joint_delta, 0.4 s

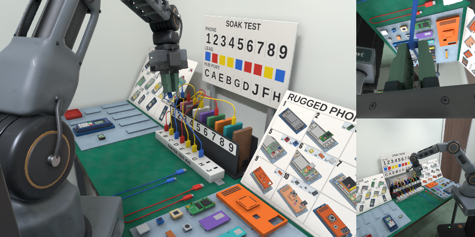R joints 19 32 82 -11 79 -43, 498 -185 1072, -28 -10 -96, 46 -88 -4, 11. Torso joints 548. Base. Camera -269 -231 1307, 92 3 -39, 3 -100 0

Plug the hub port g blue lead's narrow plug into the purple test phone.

R576510410626452362489
